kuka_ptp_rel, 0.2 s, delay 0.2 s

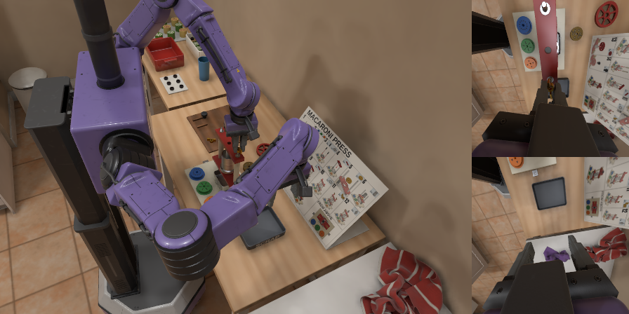R joints 142 66 46 116 -37 -105 -27, 439 -301 1108, -1 0 -100, 98 21 -1, 70. L joints 148 -10 45 103 -6 -58 161, 388 -51 1049, -1 0 -100, 100 -4 -1, 14. Torso joints 814. Base. Camera 159 -769 1825, 20 64 -74, 97 -24 5

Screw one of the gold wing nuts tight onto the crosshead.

R: PTP_REL {A1 -0.02, A2 -0.07, A3 0.01, A4 -0.01, A5 0.01, A6 0.03, A7 0.02}
L: PTP_REL {A1 -0.02, A2 0.10, A3 -0.13, A4 0.40, A5 -0.43, A6 0.72, A7 -0.37}
L: GRIP(0.0)
